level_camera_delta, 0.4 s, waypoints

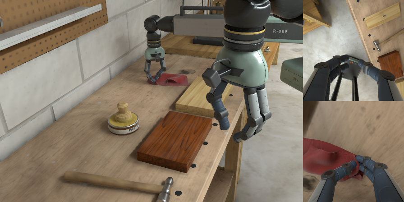R -10 585 1321, 0 100 0, -98 0 -22, 0, tips 0 -1 142, 12 13 149, -12 16 149. L 127 309 470, -2 100 1, -62 -2 78, 21, tips 0 20 145, 12 -18 146, -12 -18 146. Camera 615, -2 47 88, 100 5 0

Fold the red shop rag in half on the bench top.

R500500500500500500503t500503499i500508501m500509501 L500500500t500500500i500500500m500500500
